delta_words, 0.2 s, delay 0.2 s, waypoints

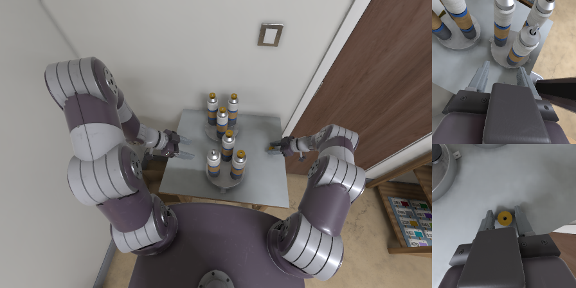R 301 815 499, -64 70 31, 44 1 90, 46. L -112 630 380, 69 71 16, 22 0 -98, 62. Base. Camera 836, 0 84 54, 100 0 0

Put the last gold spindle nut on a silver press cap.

R left 1 up 1 near 1 tipaway 0 close 26 L right 0 cw 1
